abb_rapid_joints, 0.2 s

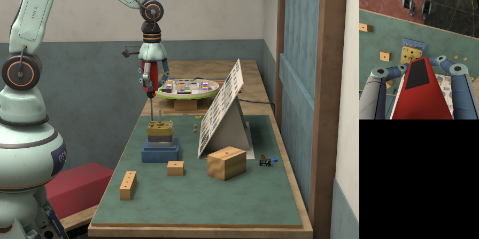R joints -13 9 113 -1 53 -59, 400 89 256, -1 0 -100, 30 95 0, 39, tips 0 -27 144, 36 8 146, -8 17 143. Torso joints 306. Base. Camera 614 -1718 693, -7 95 -29, 100 6 -2
MoveAbsJ [-12.6,8.8,113.5,-1.2,52.9,-59.0], vmax, fine, tool0;
g_MoveTo 39.0;
Set_thumb [0.0,-26.7,144.4];
Set_index [36.1,8.3,145.5];
Set_middle [-7.7,17.2,143.0];
Set_torso [306.2];
Set_base [0.0,0.0,0.0];

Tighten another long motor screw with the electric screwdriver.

MoveAbsJ [-12.3,8.8,113.2,-0.6,53.6,-66.1], vmax, fine, tool0;
g_MoveTo 23.7;
Set_thumb [0.0,11.6,119.7];
Set_index [-22.0,-11.6,101.7];
Set_middle [22.3,-14.8,104.0];
Set_base [0.0,0.1,0.0];
